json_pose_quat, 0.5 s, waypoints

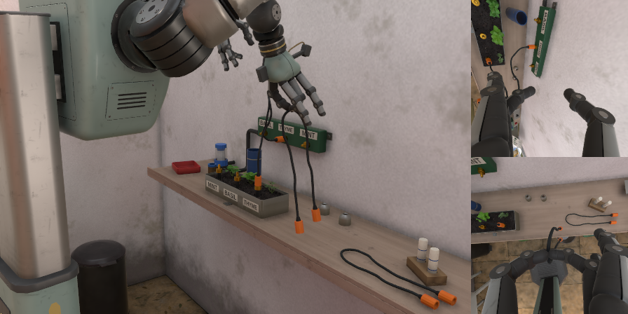R 462 -157 1179, 39 -5 -92, -14 -99 -1, 0, tips 0 -11 130, 23 78 145, 0 6 132, -23 78 145. L 650 208 1313, 61 -31 -73, 78 7 62, 47, tips 0 33 145, 23 -83 144, 0 -31 146, -23 -77 145. Base. Camera -374 -875 1349, 65 71 -25, 74 -67 1
{"right": {"position": [0.462, -0.157, 1.179], "rotation": [0.009, 0.978, -0.070, 0.198], "gripper": 0.000, "thumb": [0.000, -0.011, 0.130], "index": [0.023, 0.078, 0.145], "middle": [0.000, 0.006, 0.132], "ring": [-0.023, 0.078, 0.145]}, "left": {"position": [0.650, 0.208, 1.313], "rotation": [0.345, 0.672, 0.644, 0.122], "gripper": 0.047, "thumb": [0.000, 0.033, 0.145], "index": [0.023, -0.083, 0.144], "middle": [0.000, -0.031, 0.146], "ring": [-0.023, -0.077, 0.145]}, "base": [0.000, 0.000, 0.000]}

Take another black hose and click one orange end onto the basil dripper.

{"right": {"position": [0.439, -0.153, 1.180], "rotation": [0.002, 0.977, -0.096, 0.190], "thumb": [0.000, -0.004, 0.126], "middle": [0.000, -0.006, 0.125], "ring": [-0.023, 0.079, 0.145]}, "left": {"position": [0.650, 0.209, 1.314], "gripper": 0.046, "index": [0.023, -0.088, 0.140], "middle": [0.000, -0.032, 0.146]}}
